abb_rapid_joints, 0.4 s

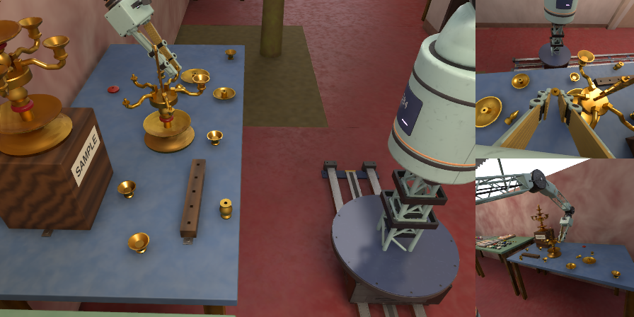R joints 12 71 53 1 92 1, 857 -176 200, -57 14 -81, 25 97 0, 21. Torso joints 217. Base. Camera 595 912 784, 3 -74 -67, -100 -4 0
MoveAbsJ [12.5,70.6,53.3,1.1,91.9,1.4], vmax, fine, tool0;
g_MoveTo 20.6;
Set_torso [217.2];
Set_base [0.0,0.0,0.0];

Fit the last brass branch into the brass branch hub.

MoveAbsJ [12.5,70.6,53.2,1.0,92.0,1.5], vmax, fine, tool0;
g_MoveTo 37.9;
Set_base [0.0,-0.1,0.0];
